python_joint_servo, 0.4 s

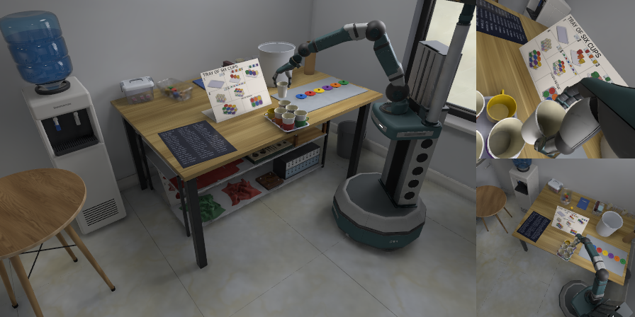R joints 23 23 92 28 1, 634 -224 933, 0 1 -100, 92 -40 0, 58, tips 15 9 124, 21 82 125, 5 82 126. Torso joints 477. Base. Camera 919 1623 1678, 0 -83 -56, -100 3 -4
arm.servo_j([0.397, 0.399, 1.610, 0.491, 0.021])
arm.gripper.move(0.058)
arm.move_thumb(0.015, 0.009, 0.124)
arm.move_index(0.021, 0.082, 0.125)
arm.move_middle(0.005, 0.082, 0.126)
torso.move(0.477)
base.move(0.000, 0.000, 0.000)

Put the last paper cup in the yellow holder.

arm.servo_j([0.272, 0.505, 1.481, 0.507, 0.023])
arm.gripper.move(0.043)
arm.move_thumb(0.016, 0.014, 0.124)
arm.move_index(0.020, 0.078, 0.125)
arm.move_middle(0.005, 0.081, 0.125)
